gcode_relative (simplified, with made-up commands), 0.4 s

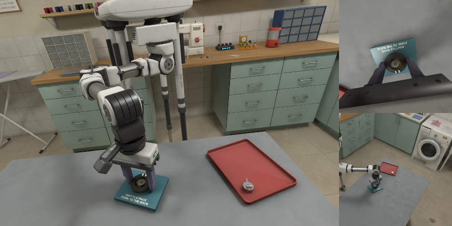R 747 -293 887, 1 -1 -100, -70 -72 0, 56. Camera 1094 -327 1275, -81 32 -49, 42 90 -10

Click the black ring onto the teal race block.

G91 G1 X0.6 Y-0.1 Z12.6 A0.0 B0.0 C0.0 S45.8
